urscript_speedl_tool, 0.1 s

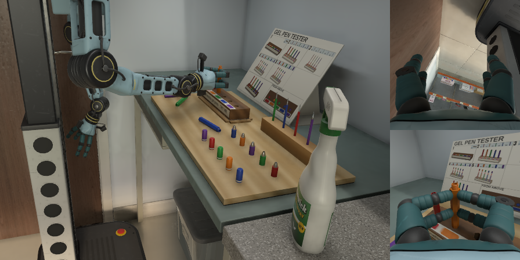R 108 289 1173, 66 -1 75, 75 0 -66, 5, tips 19 -10 108, 19 11 108, -19 11 108, -19 -10 108. L -499 680 1344, -51 86 -8, 55 25 -79, 112, tips 19 66 131, 19 -66 131, -19 -66 131, -19 66 131. Base. Camera 1323, 2 40 92, 100 -5 0

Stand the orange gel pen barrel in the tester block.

speedl(in_tool([-0.087, -0.005, 0.002, 0.00, 0.00, 0.00]), a=5) # right
rq_move(255) # right
set_thumb([0.000, 0.000, 0.000]) # right
set_index([0.000, 0.000, 0.000]) # right
set_middle([0.000, 0.000, 0.000]) # right
set_ring([0.000, 0.000, 0.000]) # right
speedl(in_tool([0.000, 0.000, 0.000, 0.00, 0.00, 0.00]), a=5) # left
rq_move(0) # left
set_thumb([0.000, 0.000, 0.000]) # left
set_index([0.000, 0.000, 0.000]) # left
set_middle([0.000, 0.000, 0.000]) # left
set_ring([0.000, 0.000, 0.000]) # left
set_base([0.000, 0.000, 0.00])
